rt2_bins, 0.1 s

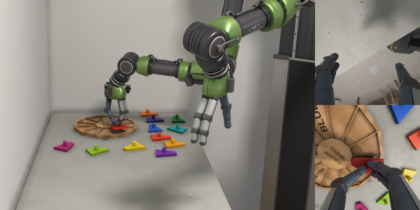R 235 -623 54, 6 11 -99, -2 99 11, 3, tips 0 -10 145, 12 8 146, -12 11 147. L 683 29 276, 0 0 -100, -100 0 0, 126, tips 0 75 145, 12 -74 147, -12 -74 147. Base. Camera 1763 577 680, -80 -53 -28, -56 83 3

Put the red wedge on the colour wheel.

0 127 127 126 128 128 128 255 128 128 128 128 128 128 128 128 128 128 128 128 128 128 128 0 128 128 128 128 128 128 128 128 128 128 128 128
